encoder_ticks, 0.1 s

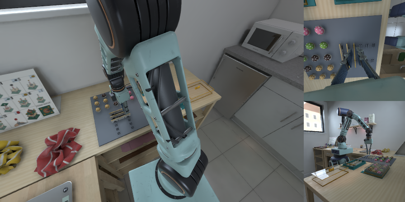R joints -29 20 -14 118 6 43 84, 427 113 82, 0 -1 -100, -96 -29 0, 16. Torso joints 393. Base. Camera -7 107 626, 62 -23 -75, -35 -93 0
1719,2273,1884,3392,2116,2536,3001,16,393,0,0,2048

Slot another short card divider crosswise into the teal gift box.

1668,2295,1877,3379,2135,2527,3135,16,393,0,0,2048
